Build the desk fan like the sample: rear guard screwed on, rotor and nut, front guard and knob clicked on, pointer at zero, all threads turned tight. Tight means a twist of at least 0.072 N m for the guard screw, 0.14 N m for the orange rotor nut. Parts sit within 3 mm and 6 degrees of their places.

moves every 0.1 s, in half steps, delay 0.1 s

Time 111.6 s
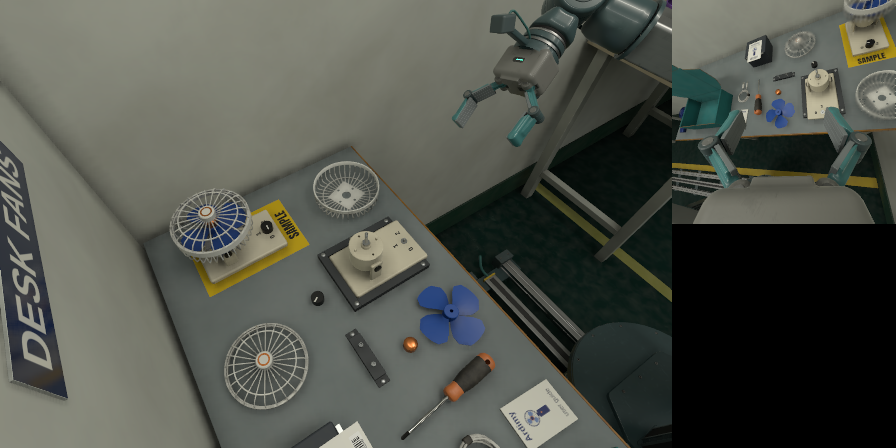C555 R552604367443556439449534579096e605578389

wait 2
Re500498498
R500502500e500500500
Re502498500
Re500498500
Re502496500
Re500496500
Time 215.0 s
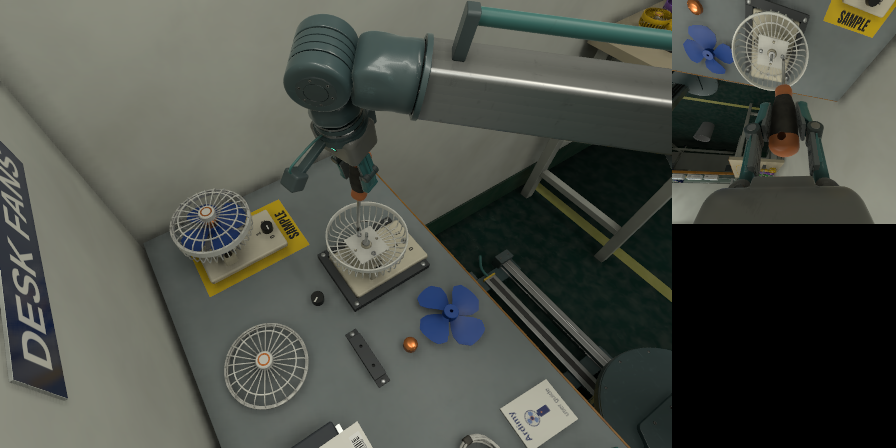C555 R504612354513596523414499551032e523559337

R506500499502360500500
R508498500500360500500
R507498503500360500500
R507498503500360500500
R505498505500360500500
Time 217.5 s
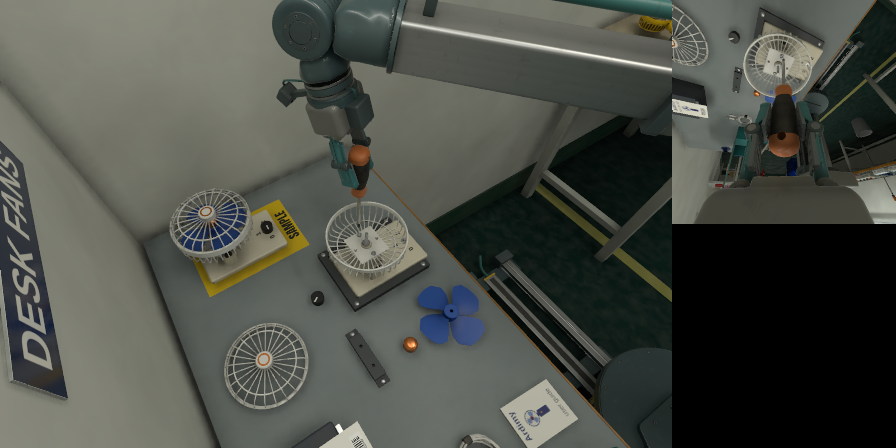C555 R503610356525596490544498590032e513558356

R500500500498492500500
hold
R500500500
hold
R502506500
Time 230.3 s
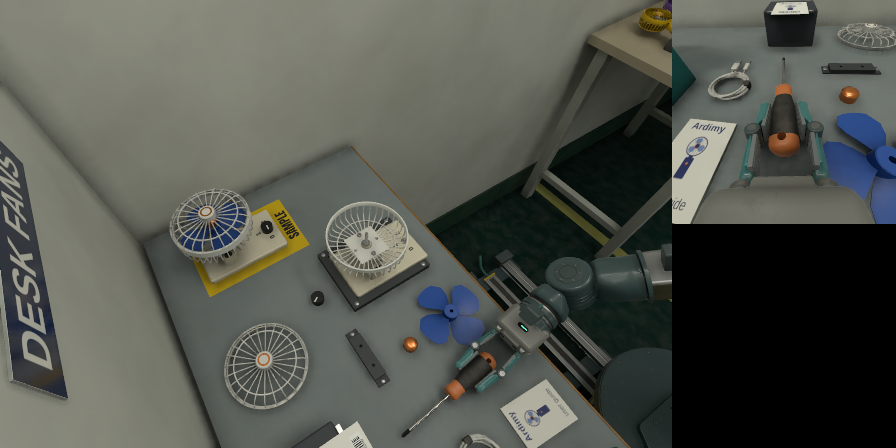C555 R551672295423531444441499581032e616643324

hold
hold
hold
R500492500
R500480500
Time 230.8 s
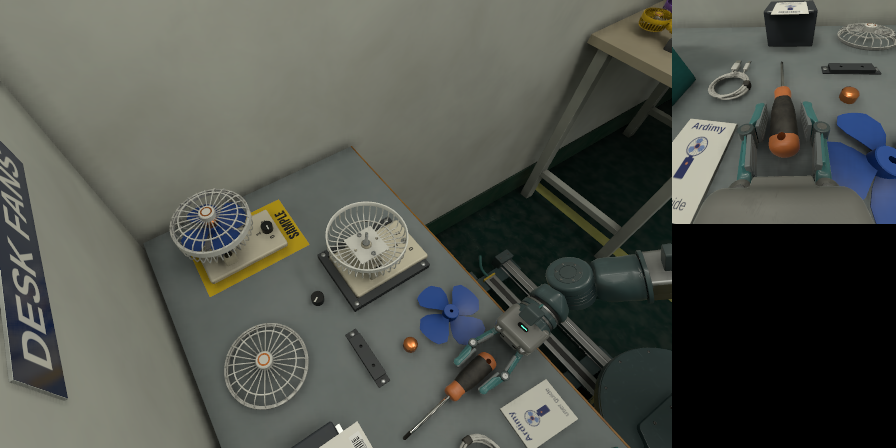C555 R551672295423531444441499581043e616643324

R500460502
R500442510502504498500
R500432531506510491500
R500430561512518480500
R499440589518528471500
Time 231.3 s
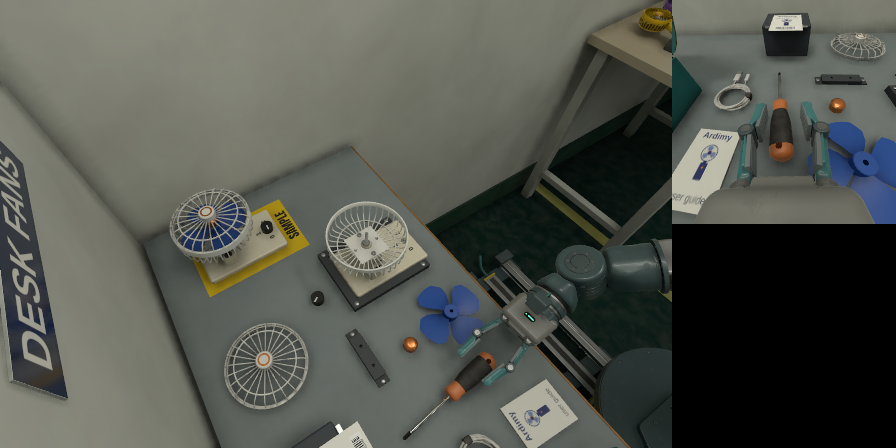C555 R551660301422538450445500584043e618631325

R499454612521534463500
R500472616519536463500
R501492612517534463500
R501510590514528470500
R499524559508520479500
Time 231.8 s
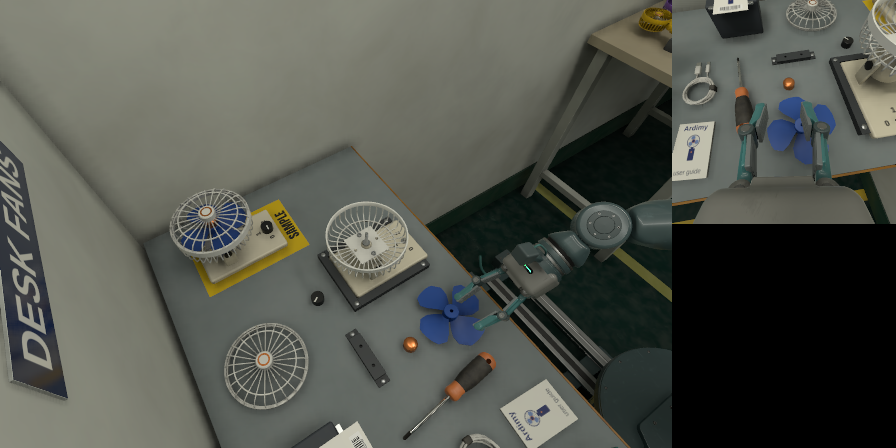C555 R551657322426561472465500594043e617615332

R500528533
hold
hold
hold
hold
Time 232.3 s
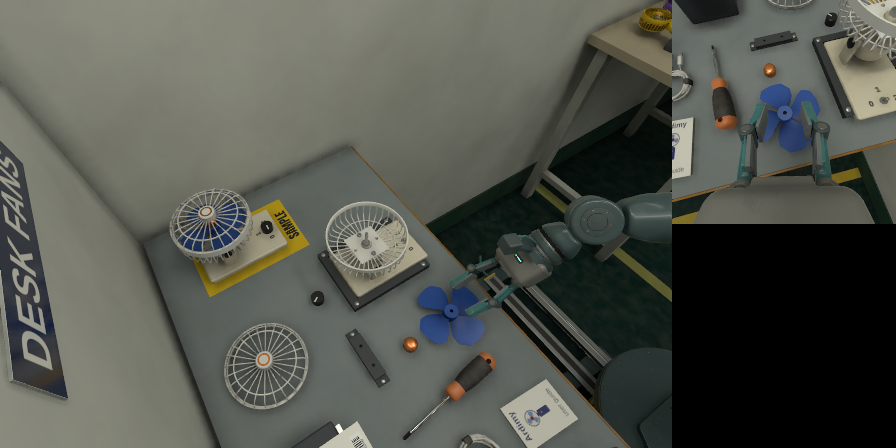C555 R551660325427564475468500595043e616616333

hold
R494510497
R489520496
R481536494
R477546494502500498500
R481548494
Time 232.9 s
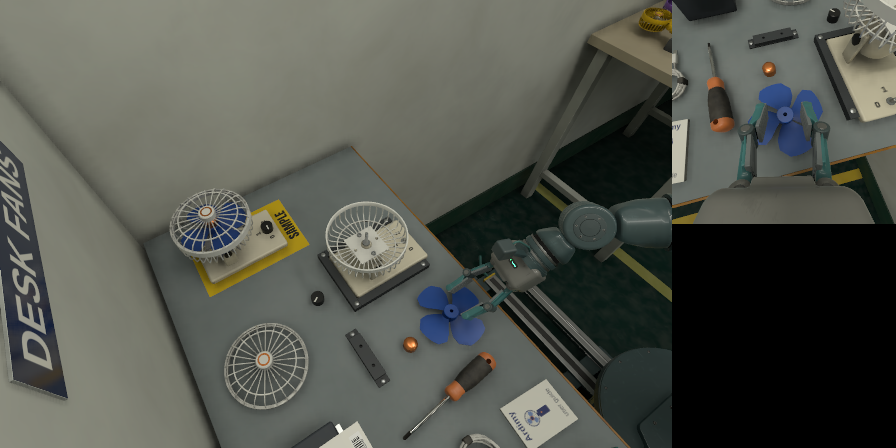C555 R549664324427564475468500595043e613620333

R491540496
R498526500500500500500
R500512500
hold
hold
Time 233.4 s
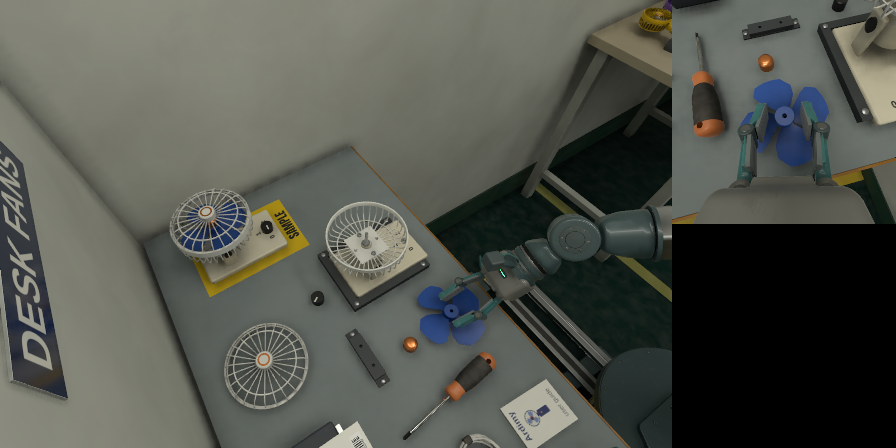C555 R548670323427564476468500595043e612624332

hold
R500500500500500500460
R500500500500500500460
R500500500500500500460
R500500500500500500460
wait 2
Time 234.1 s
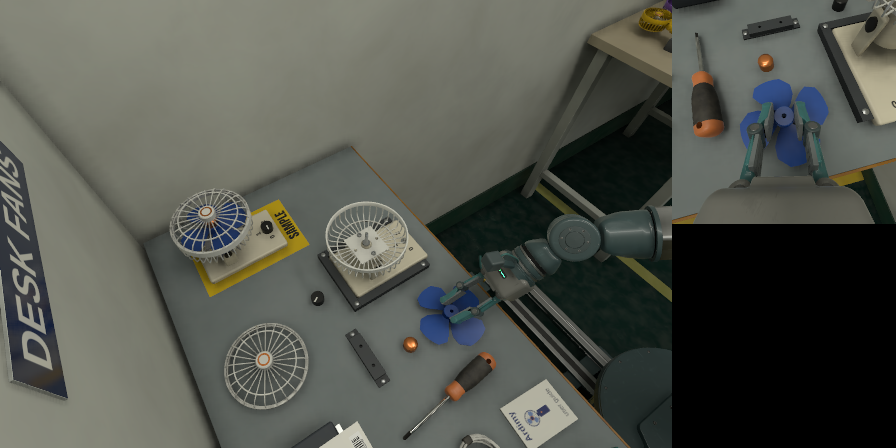C555 R548670323427564476468500595027e612624332

hold
hold
R500498500
R500486500
R500468500
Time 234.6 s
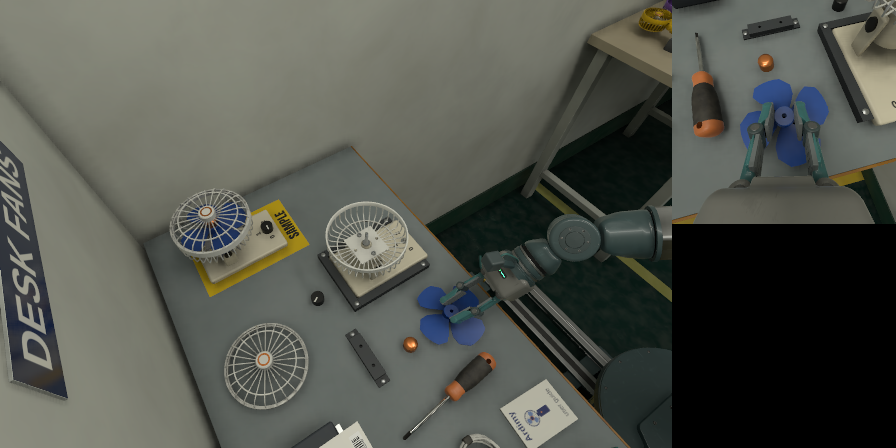C555 R548669323427564476468500595026e612624332

R500436502
R497406504500498502500
R495384507
R488372510499496504500
R474370517
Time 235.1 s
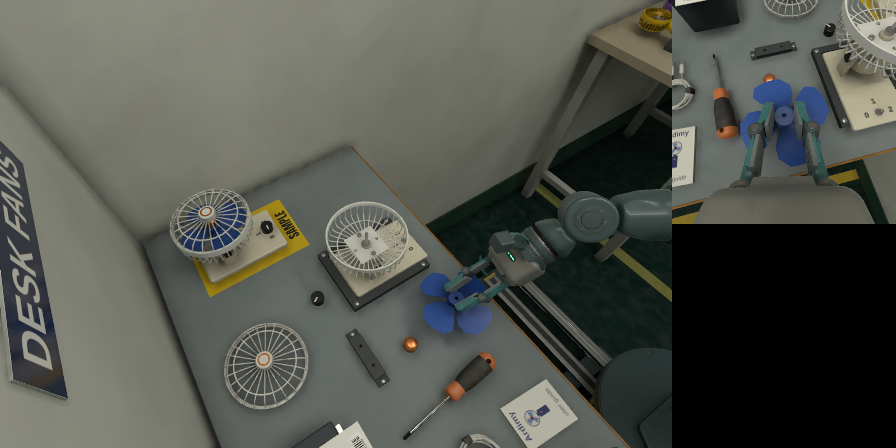C555 R547651324427564475467500594026e612609333

R461376525500496502500
R438392537
R419412550498500500500
R402442563498502500500
R394468573500504500500
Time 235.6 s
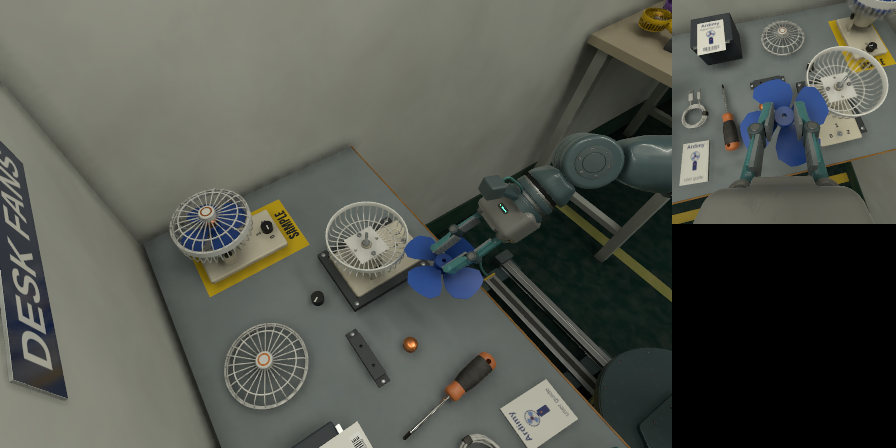C555 R535630332427563473466500594026e600592341

R392492577500504500500
R392510577500504500500
R401522573
R413530563
R438532545
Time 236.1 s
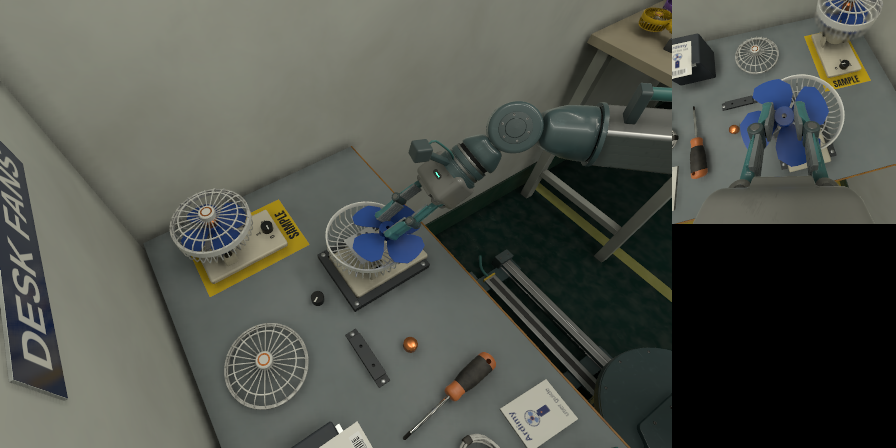C555 R514632347427564475468500595026e579593354

R462528527
R483520513
hold
hold
hold
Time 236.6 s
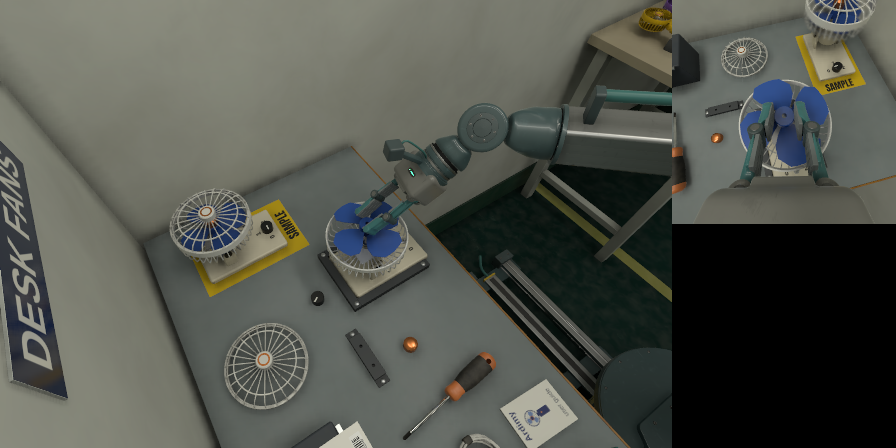C555 R509636350427564475468500595026e574597357

hold
R500516500502502498500
R500532500
R500546500
R500548500500500498500
R502542500
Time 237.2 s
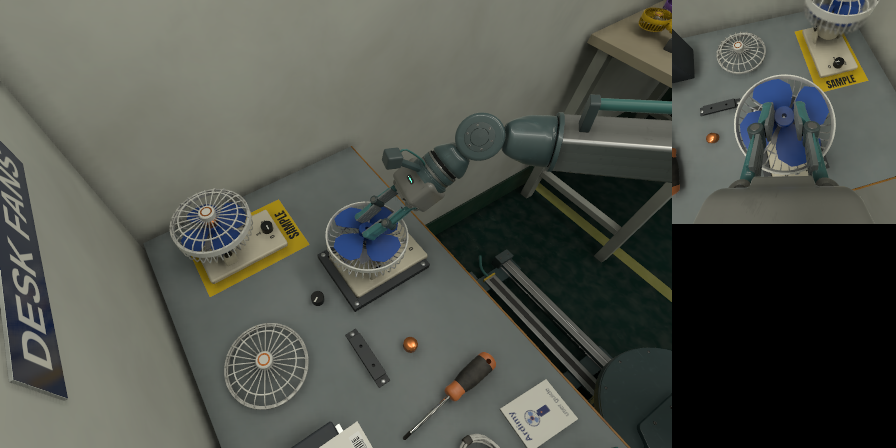C555 R509643350427564476468500595026e574602356

R502532500
R502520500
hold
hold
hold
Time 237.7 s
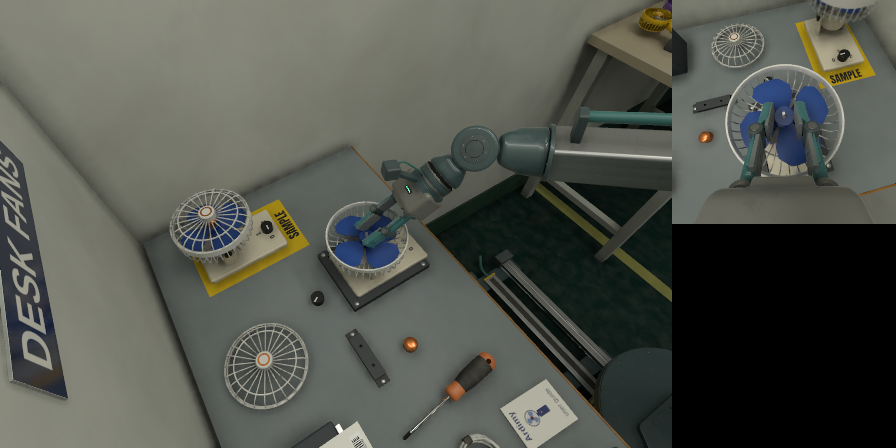C555 R509646350427564476468500595026e574605356

R500502500500500500517
hold
hold
hold
R500496500
R500484500
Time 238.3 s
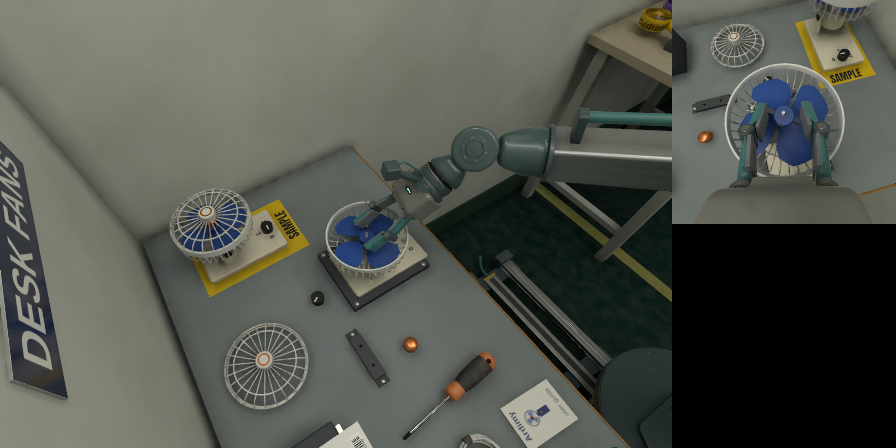C555 R509646350427564476468500595043e574605356

R500466498500496498500
R504442491503484494500
R508426481506466491500
R515430466509440485500
R519448455512420480500
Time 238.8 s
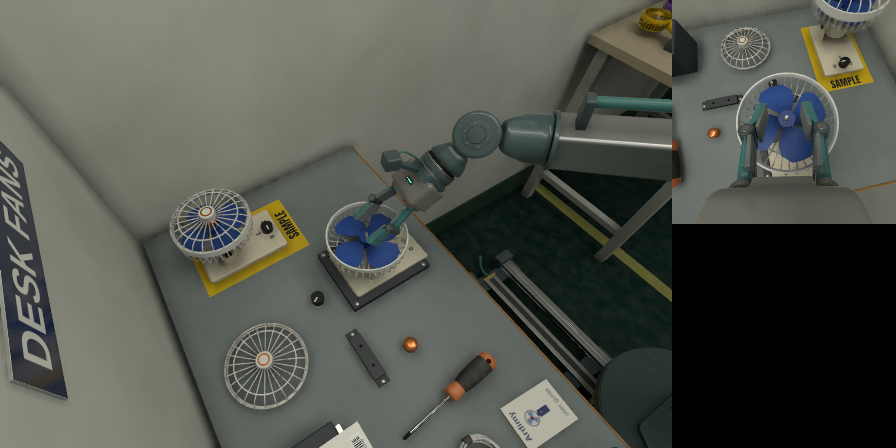C555 R510635348435568467454499589043e571594359

R522472449516406479500
R522490447520400479500
R525504446524396480500
R524512448525396485500
R524516448529396487500
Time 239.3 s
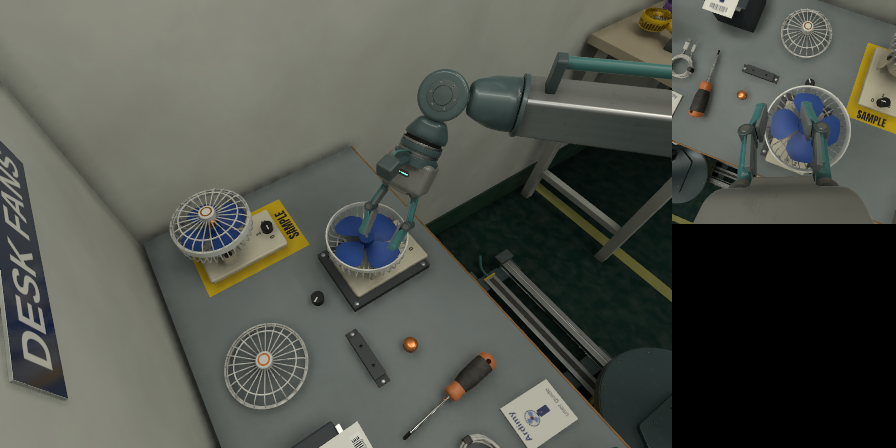C555 R515633337476582448409499541043e552586360

R524518448530396492500
R524518450531396496500
R524518450530396502500
R522520451529396506500
R522520451527398509500
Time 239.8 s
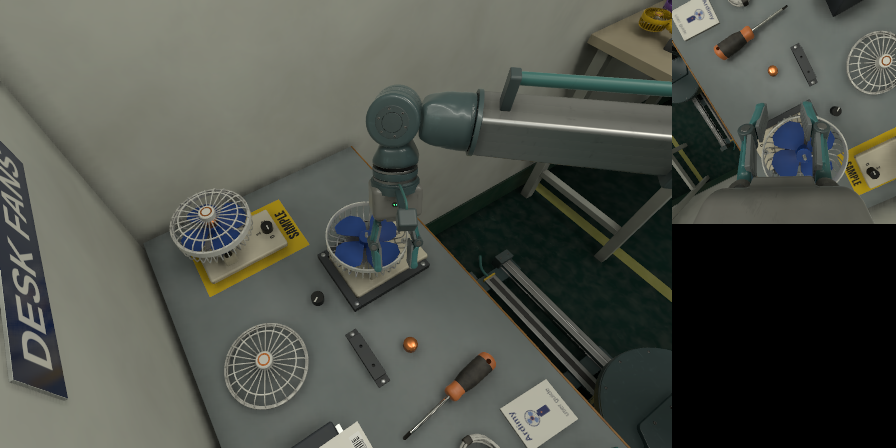C555 R519637327511592463405499470043e538584343

R520522451526398513500
R520524451523398517500
R517530452523396521500
R517538452518396524500
R516552450515396527500
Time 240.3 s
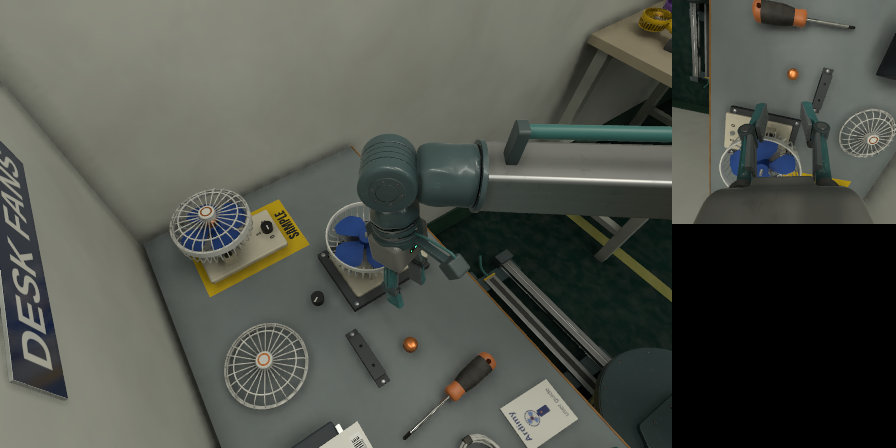C555 R523642317516598490448500414043e539586321

R515566452511400529500
R514584458505412525500
R511598463502428521500
R508592477501452515500
R505572487500472508500
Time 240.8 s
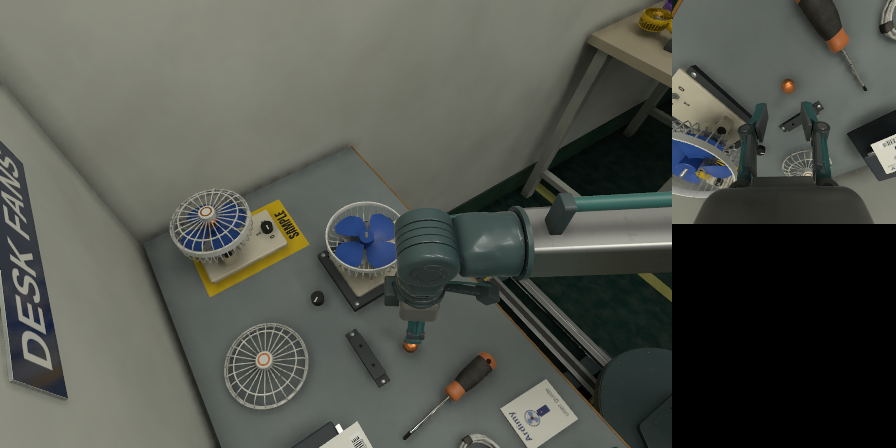C555 R526657310503600500501500400043e549599309

R501542494
R500522498
hold
hold
hold
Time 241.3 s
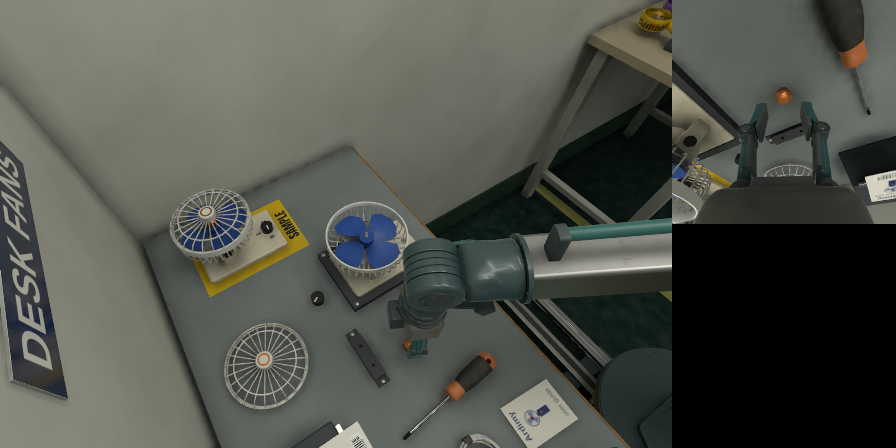C555 R526664308501600501509501400043e550604308

R504516501
R506534501500500502500
R506548501
R504550501
R502538500
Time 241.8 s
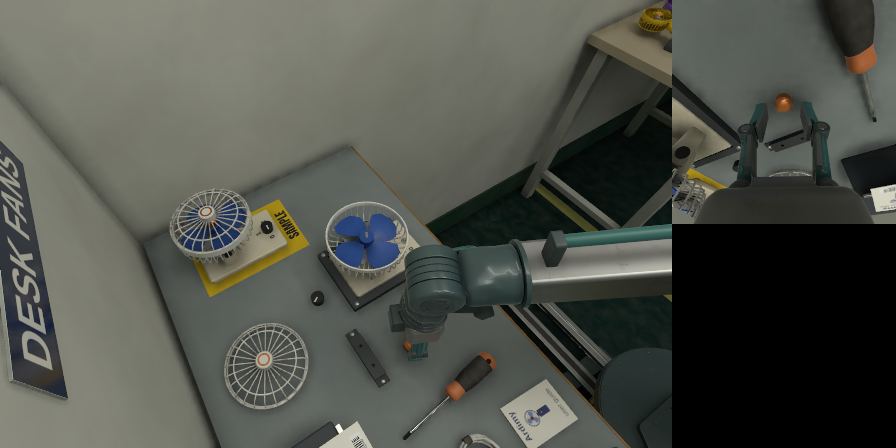C555 R527670309500600500509500400043e551609308

hold
hold
hold
hold
R500502500498500500460
R502500500498500500460
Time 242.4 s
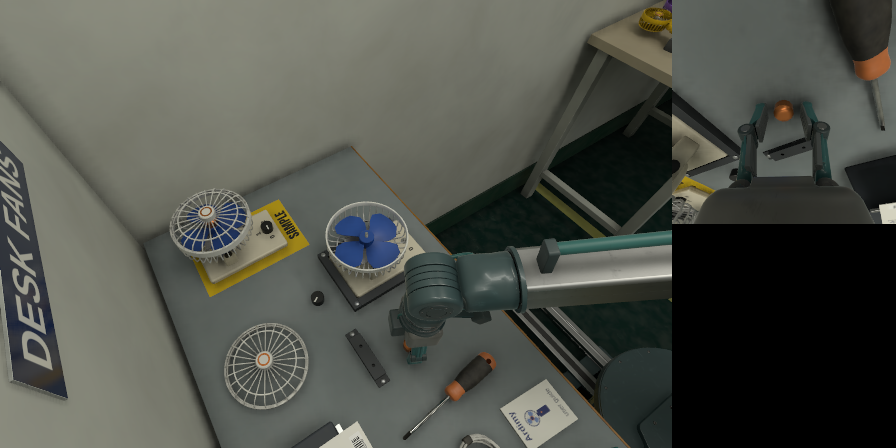C555 R527673309500600500509500400043e551612308

R502500500500500500460
R500500500500500500463
R500500500
hold
R500498500
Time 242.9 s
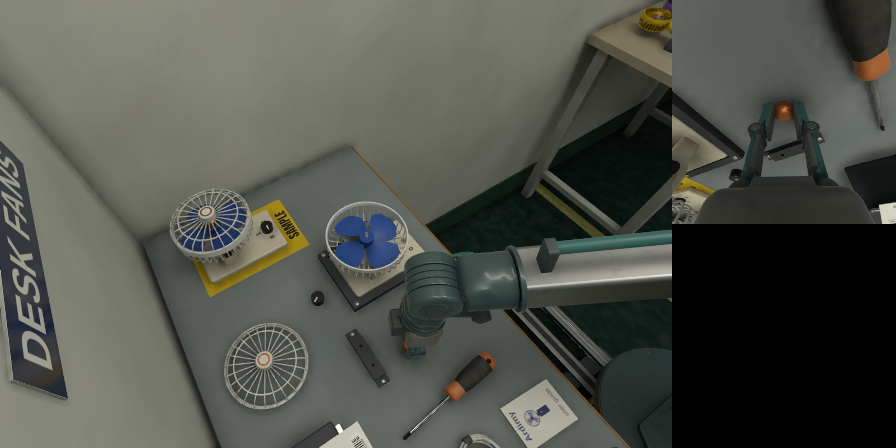C555 R527673309500600500509500400025e552612308

R500484500
R500464502500498500500
R499432506500490500500
R496404511500476500500
R493386525500452500500
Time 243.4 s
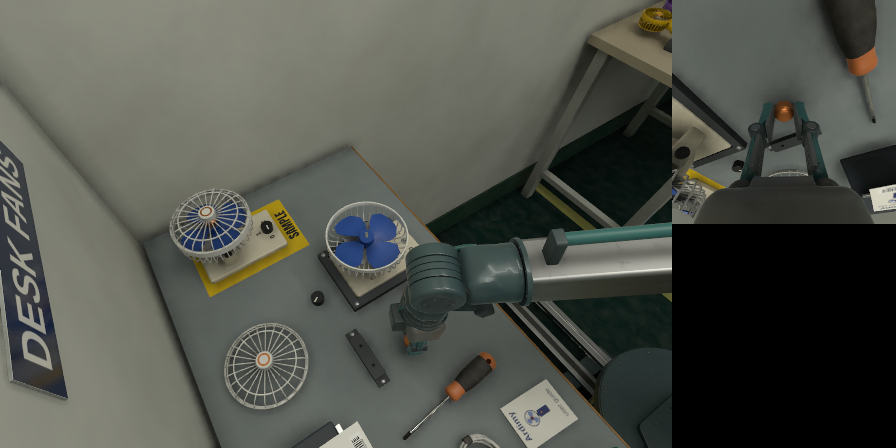C555 R527664309500600500514500401025e551604309

R489384537500428500500
R487398546500410500500
R486414550500398500500
R485434554500394500500
R484448554500392500500
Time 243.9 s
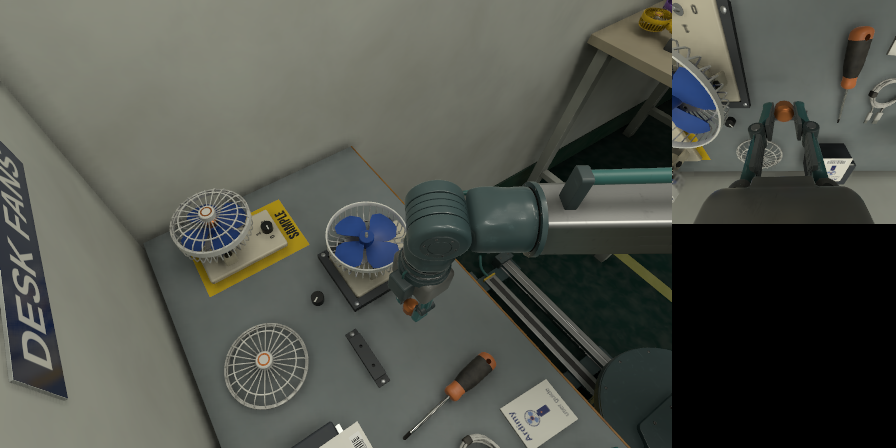C555 R524644318500600500567500426025e549587317

R484460554500392500500
R484468554500392500500
R485474554500390500500
R485476554500390500500
R485476556500392502500
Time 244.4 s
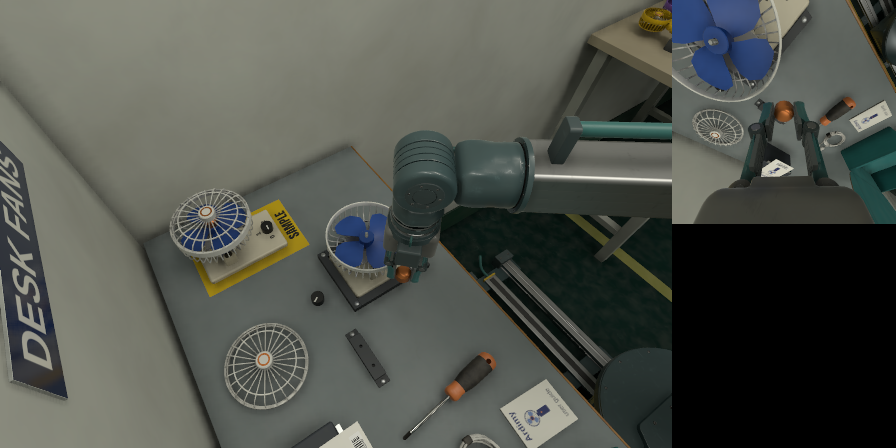C555 R521637329500600499600500492025e546580327

R484478554500392502500
R484480554500392502500
R484480554502392500500
R481484555502392500500
R475490556500394500500
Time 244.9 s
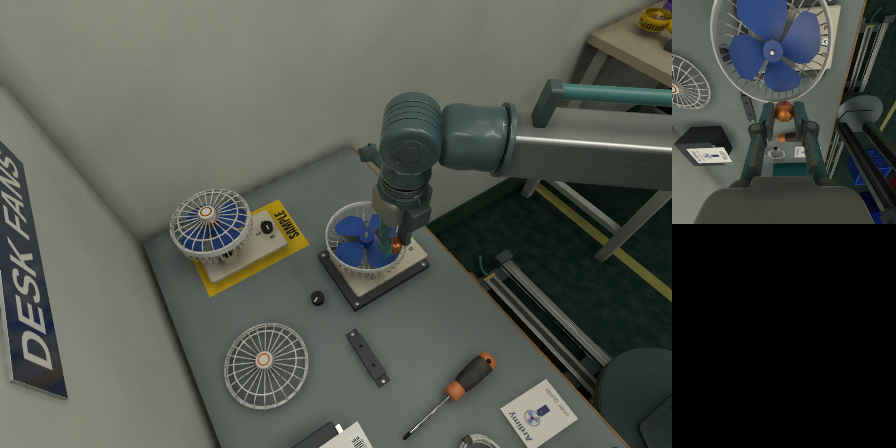C555 R518633340500600500578500562025e542577336

R465508556500410500500
R454524550500430500500
R454536538500456500500
R460536527
R475526515
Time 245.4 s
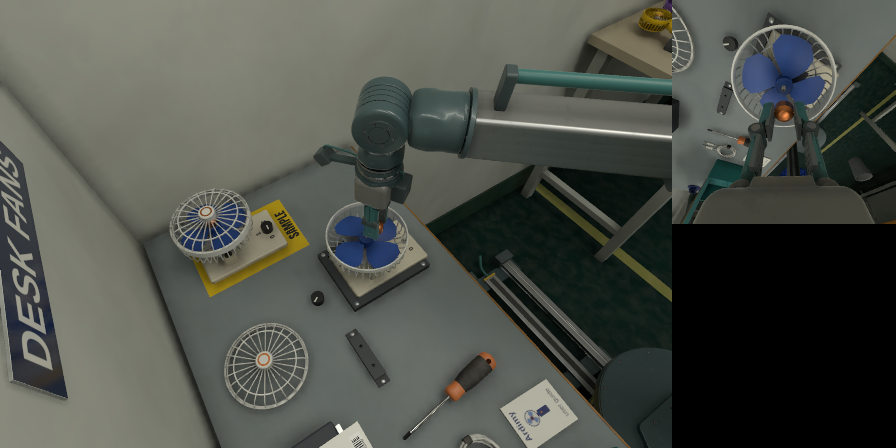C555 R509638350500600500542500591025e534580345

R486514508
hold
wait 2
R498506500
R498512502
R498516502
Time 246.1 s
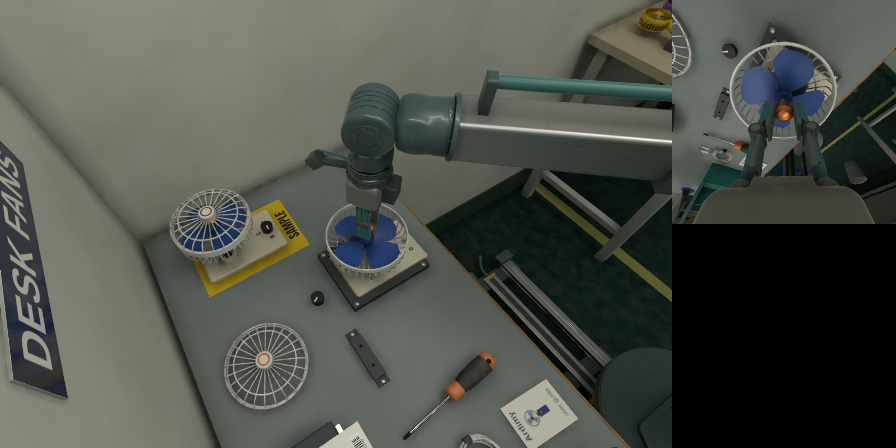C555 R508639350500600500541500591025e532583346

R500518502
R500518500
R500516500
hold
hold
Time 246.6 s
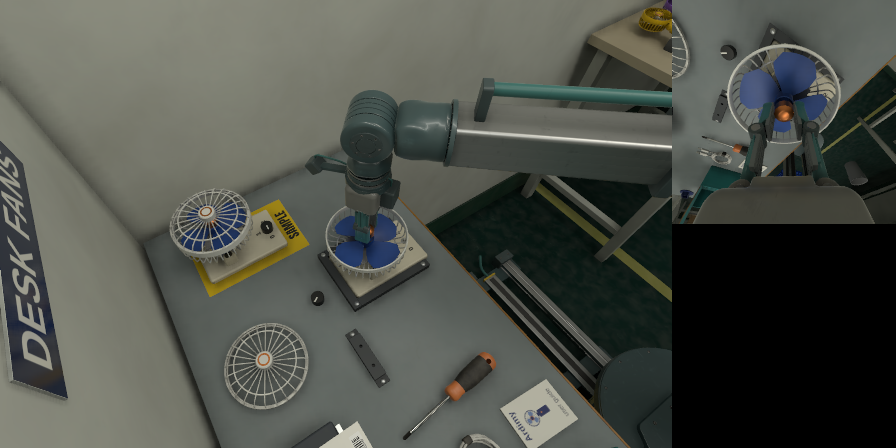C555 R508643350500600499541500591025e532585346

hold
R502502502
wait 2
R502502502500522500500
R502504502500550500500
R502504502500586500500
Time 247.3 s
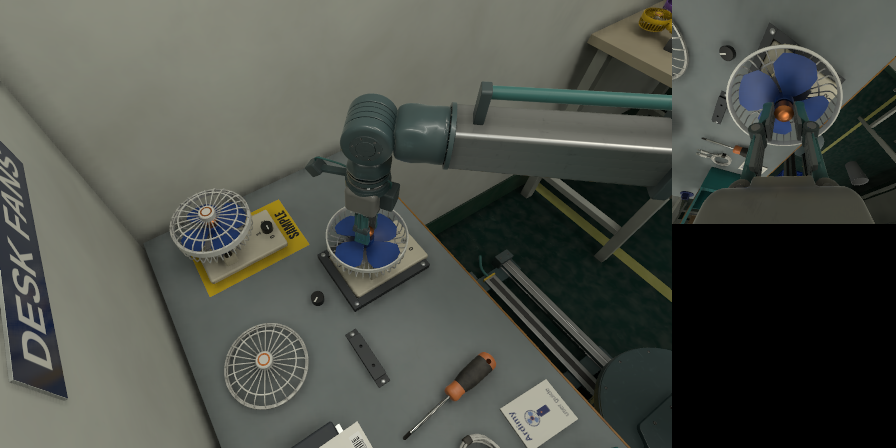C555 R508643350500600500550500587025e532585346

R502504502500614500500
R502504502500632500500
R502504502500642500500
R502504502500646500500
R502502502500646500500
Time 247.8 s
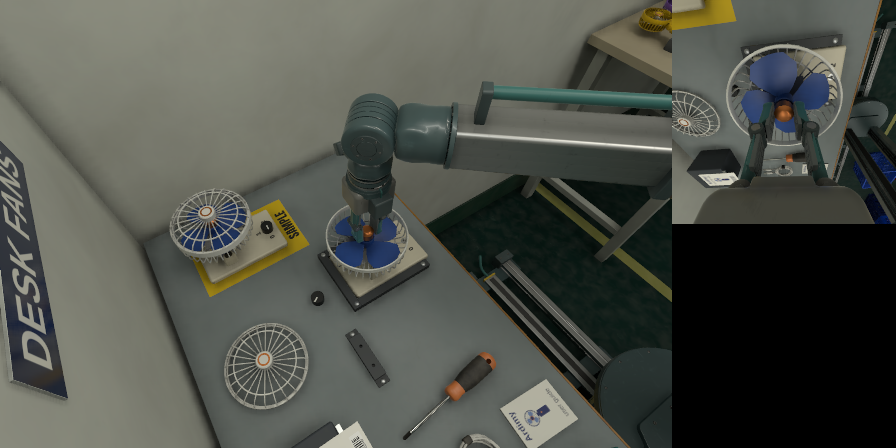C555 R508643350500600500596500528025e532586346

R502502502500646500500
R502502500500646500500
R502502500500646498500
R502502500500646498500
R502502500500644500500
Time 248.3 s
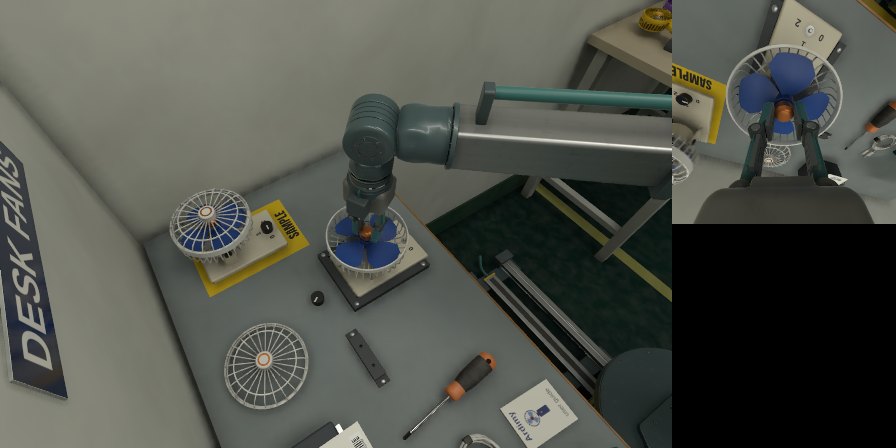C555 R508643350500600500575500433025e533586345

R502502500500644500500
R500502500500644498500
R500502500500646498500
R500502500500646500500
R500502502500646500500
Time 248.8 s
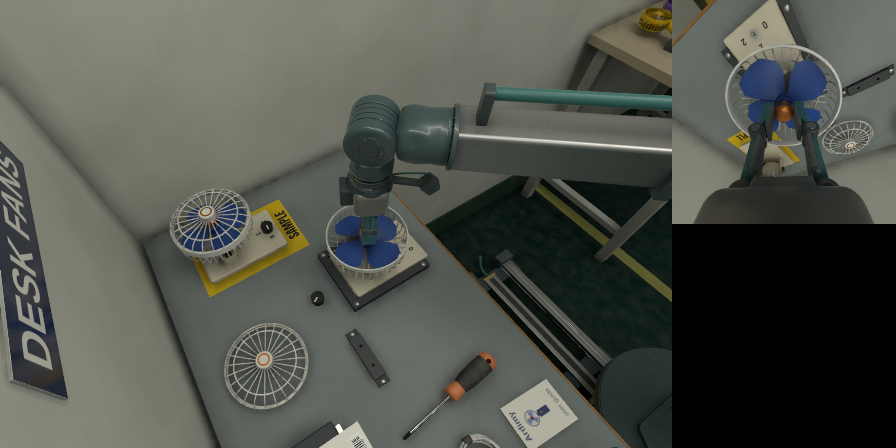C555 R508643350500600500484500401025e533586345

R500502502500644500500
R500502502498644500500
R500502502500644500500
R500502502500644500500
R500502502500646500500
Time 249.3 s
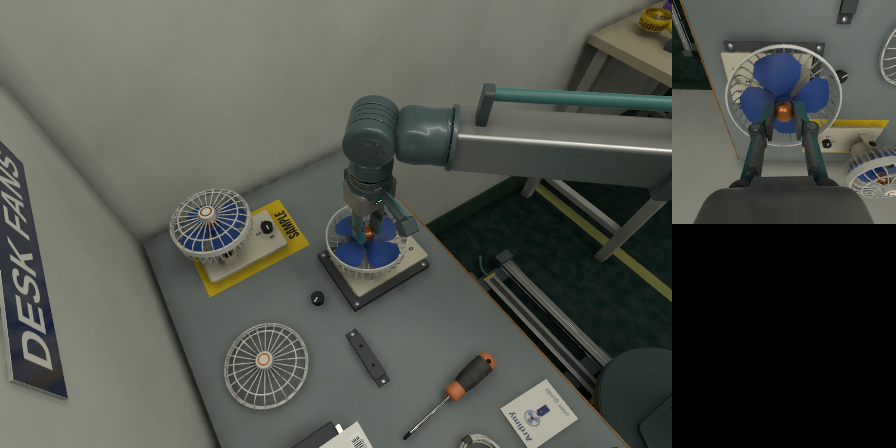C555 R508643350500600500408500460024e533586345

R500502502500646500500
R499502504500646500500
R499502504500644500500
R499502504500644500500
R499502504500644500500
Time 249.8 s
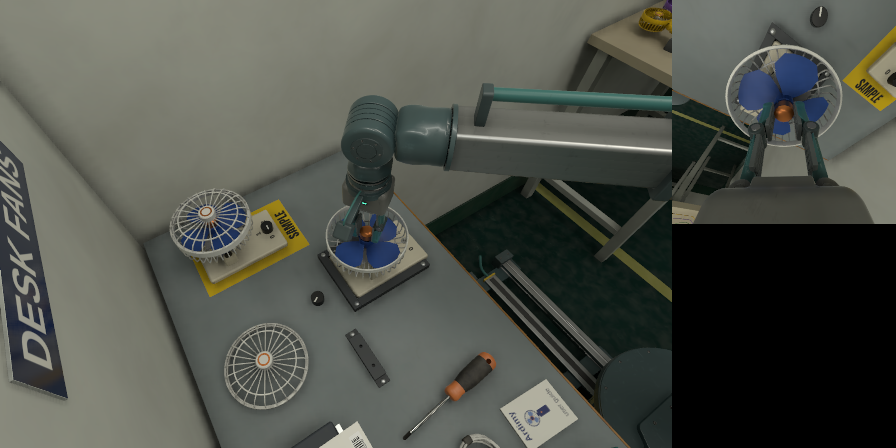C555 R508643350500600500417500556024e532586345

R501502504500644500500
R501502504500638500500
R501502504500600500500
R502502502500558500500
hold
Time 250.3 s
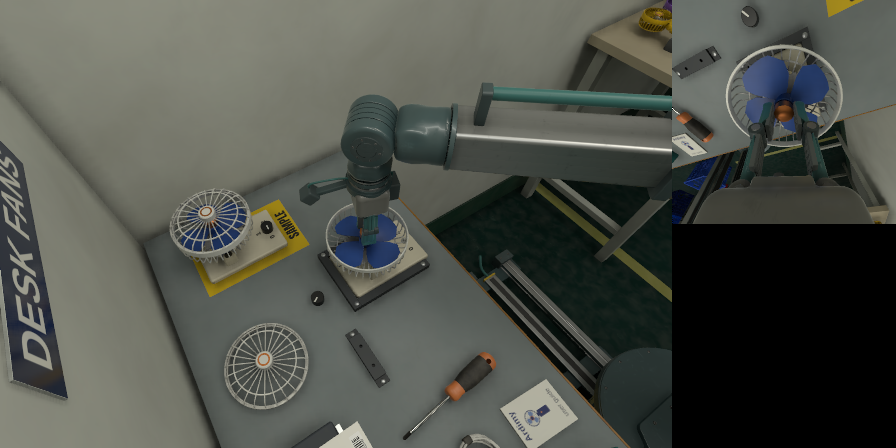C555 R508643350500600500491500600024e532586345

hold
hold
hold
hold
R502500502500496500510
R502500502500490500500
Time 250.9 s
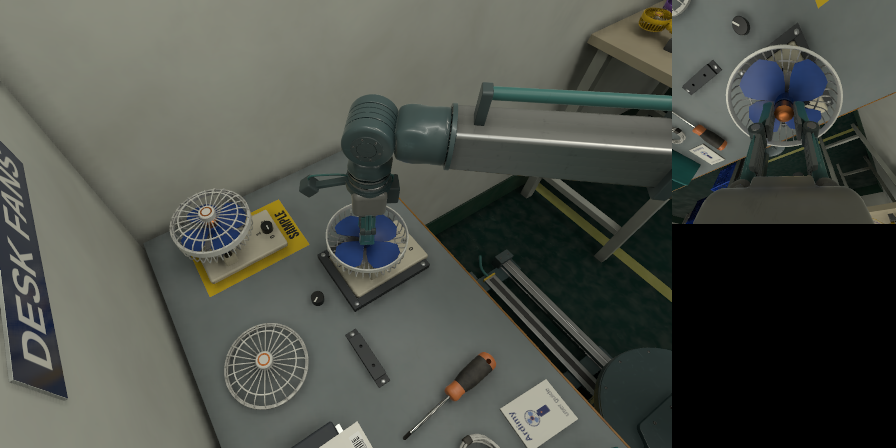C555 R508643350500600500498500600024e532586345

R502500500500476500500
R500500500500458500500
R498498498500424500500
R498500500500392500500
R500500500500370500500
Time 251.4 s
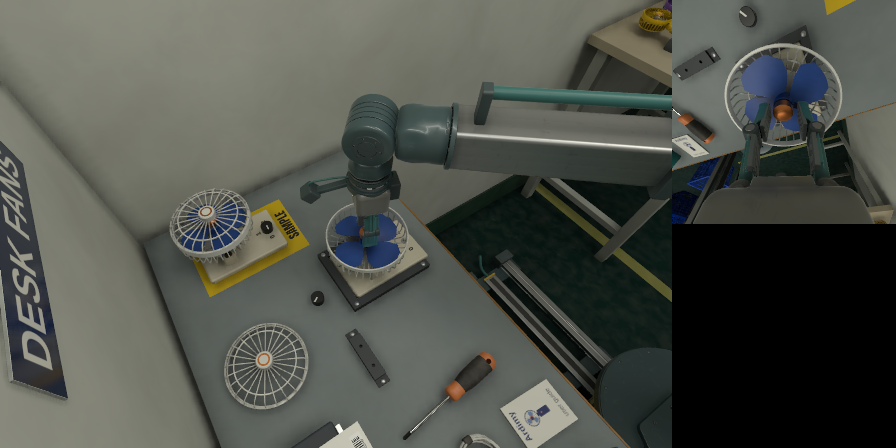C555 R508643350500600500469500595035e532586346

R500500500500360500500
R500500500500356500500
R500500500500356502500
R500500500500356502500
R500500500500356500500
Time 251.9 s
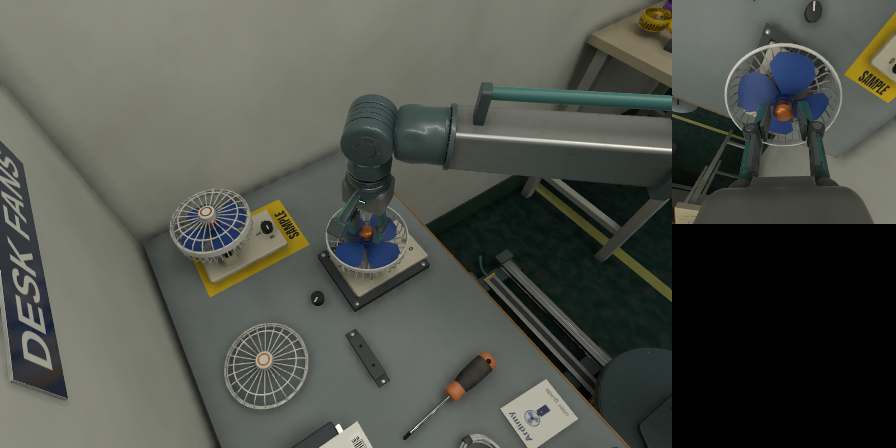C555 R508643350500600500402500519035e532586345

R500500500500354500500
R500500500500354500500
R500500500500354500500
R500500500500356500500
R500500500500356500500
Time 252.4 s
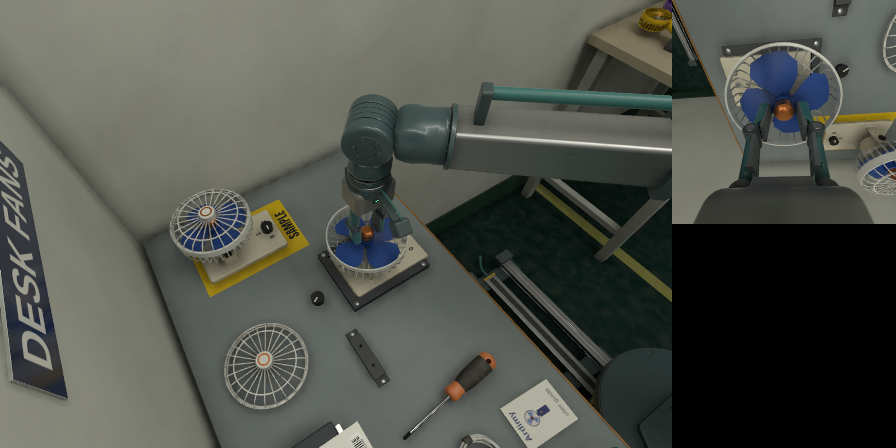C555 R508643350500600500425500434035e532586345

R500500500500354500500
R500500500500354500500
R500500500500354500500
R500500500500356500500
R500500500500356500500
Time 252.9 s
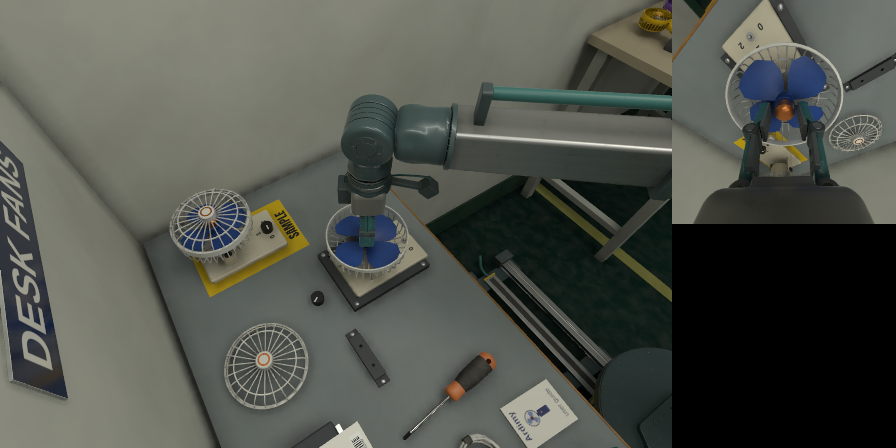C555 R508643350500600500515500401035e532586345

R500500500500354500500
R500500500500354500500
R500500500500354500500
R500500500500356500500
R500500500500356500500
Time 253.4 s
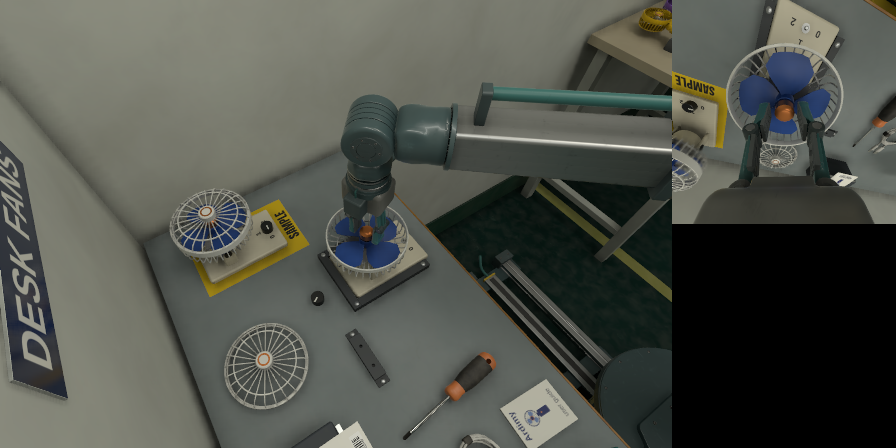C555 R508643350500600500592500460035e532586345

R500500500498356500500
R500500500498354500500
R500500500500354500500
R500500500500354502500
R500500500500362502500
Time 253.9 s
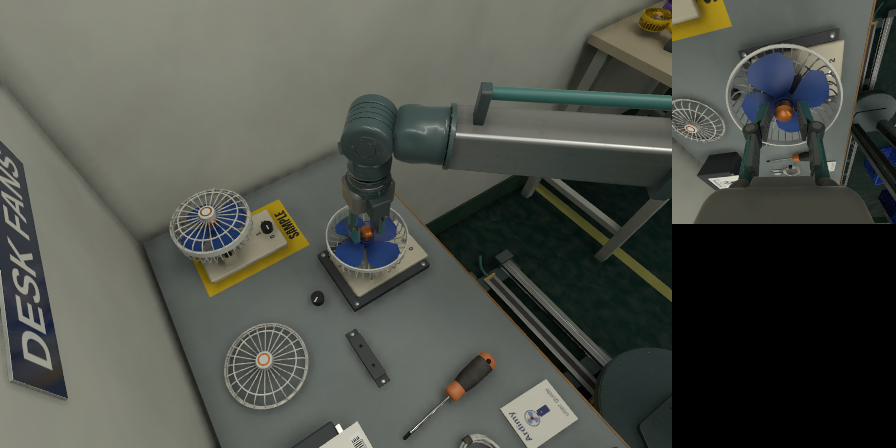C555 R508643350500600500576500565035e532586345

R500500500500400500500
R500500500500442500500
hold
hold
hold
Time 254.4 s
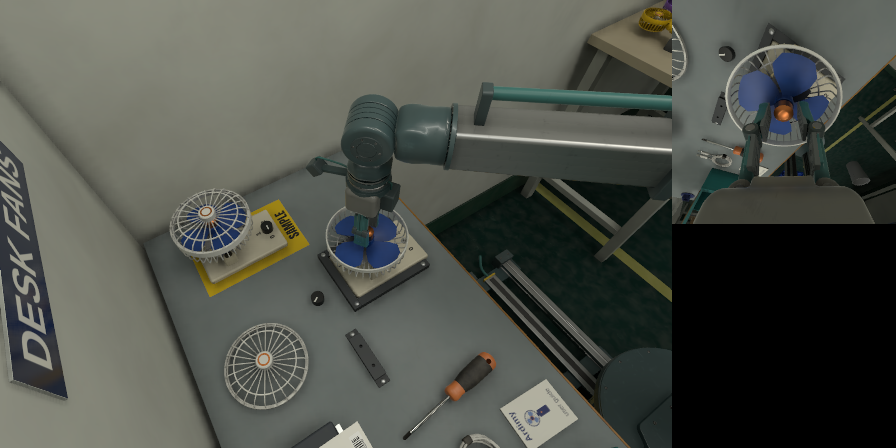C555 R508643350500600500541500591035e532586345

hold
hold
R500500500500504500465
R500500500500510500500
R500500500500524500500
R500500500500542500500
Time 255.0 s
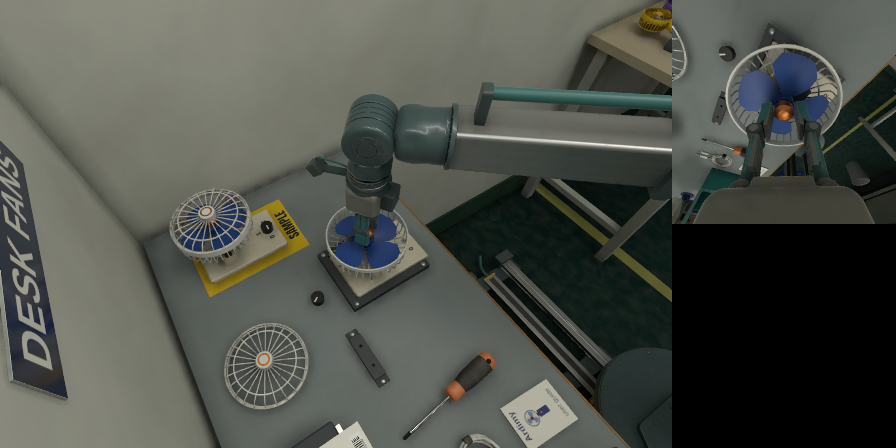C555 R508643350500600500548500588025e532586345

R500500500500576500500
R500500500500606500500
R500502500500630500500
R500502500500640500500
R500500500500644500500
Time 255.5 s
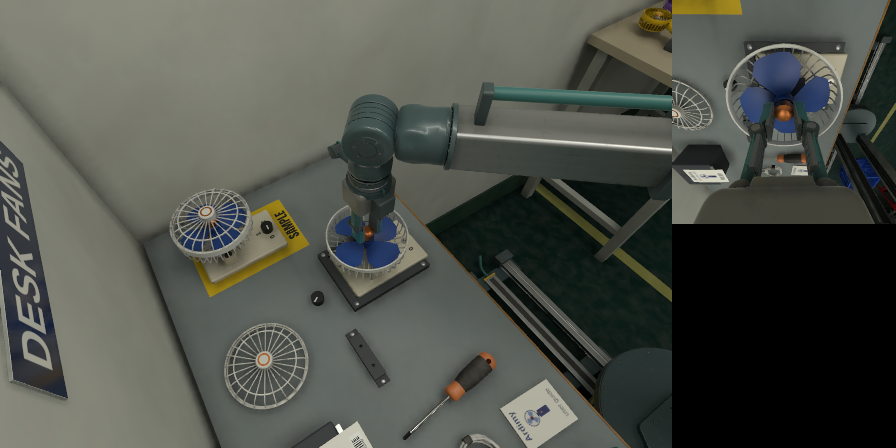C555 R508643350500600500592500539024e533586345

R500500500500644500500
R500500500500644500500
R500500500500646500500
R500502500500646500500
R498502500500646500500
